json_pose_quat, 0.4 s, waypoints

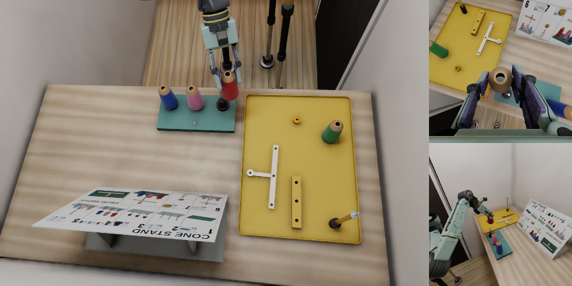R 622 -164 225, 58 5 -81, 8 -100 0, 41. Base. Camera 1083 -177 938, -37 -6 -93, 12 99 -11
{"arm": {"position": [0.622, -0.164, 0.225], "rotation": [0.014, -0.952, -0.039, -0.304], "gripper": 0.041}, "base": [0.000, 0.000, 0.000]}

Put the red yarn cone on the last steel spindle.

{"arm": {"position": [0.592, -0.190, 0.219], "rotation": [0.010, -0.952, -0.038, -0.304], "gripper": 0.025}}
